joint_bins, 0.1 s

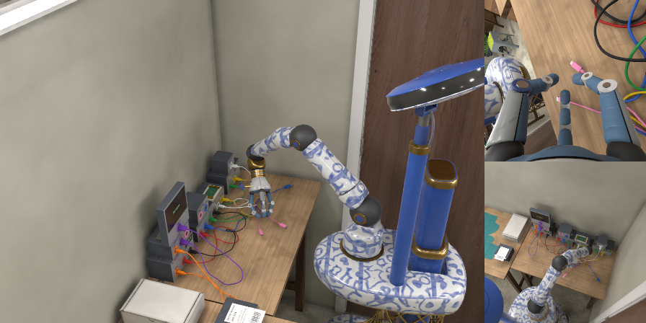R joints 22 44 -13 88 32 87 22, 452 -114 913, -23 62 -75, 26 -70 -66, 26, tips 0 -20 147, 18 11 146, -18 10 147. Torso joints 507. Base. Camera 140 1453 2189, 20 -82 -54, -98 -21 -4

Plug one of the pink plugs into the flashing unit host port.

126 130 129 129 128 125 127 43 128 129 128 128 128 128 129 127 127 128 128 128 128
